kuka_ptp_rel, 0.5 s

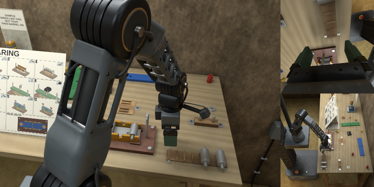R joints 28 18 123 -9 36 -110, 388 -194 950, 0 -11 -99, -100 1 0, 94. Torso joints 526. Base. Camera -189 -148 1522, 80 8 -60, 13 -99 3

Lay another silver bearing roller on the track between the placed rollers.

PTP_REL {A1 11.52, A2 8.34, A3 -6.90, A4 -3.64, A5 -3.88, A6 -8.13}
